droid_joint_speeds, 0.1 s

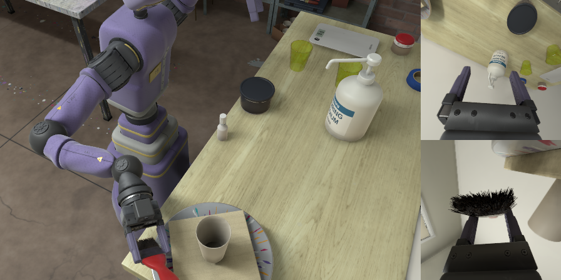R joints 136 98 -122 102 12 -51 61, 414 -530 155, 72 -68 -14, 63 73 -26, 45. L joints 151 15 -89 62 117 -102 68, 388 22 338, 38 -17 -91, -18 95 -26, 68. Torso joints 230. Camera 626 -724 801, -27 57 -77, 90 43 0

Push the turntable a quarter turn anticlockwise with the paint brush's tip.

[-0.14, -0.15, -0.23, -0.27, -0.16, 0.38, 0.39, 0.48, 0.00, 0.00, 0.00, 0.00, 0.00, 0.00, 0.00, 0.00, 0.000]
